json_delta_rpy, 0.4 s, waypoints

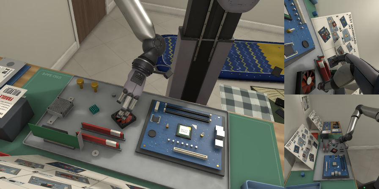R 435 -371 880, 20 -42 -89, 95 -15 28, 64, tips 13 1 104, 20 78 106, 5 77 105, -8 34 56. Base. Camera 832 -347 1361, -69 4 -73, 0 100 6

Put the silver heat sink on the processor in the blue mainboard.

{"arm": {"position": {"x": -12.9, "y": -62.2, "z": -1.2}, "rotation": {"roll": 7.0, "pitch": -7.5, "yaw": -27.8}, "grip": 0.80, "thumb": {"thumb_x": 0.2, "thumb_y": -0.2, "thumb_z": -0.2}, "index": {"index_x": 0.0, "index_y": 0.2, "index_z": 0.0}, "middle": {"middle_x": 0.0, "middle_y": 0.2, "middle_z": 0.0}, "ring": {"ring_x": 0.0, "ring_y": 0.2, "ring_z": 0.2}}, "base": {"forward": 0.0, "left": 0.1, "turn_left": 0.0}}
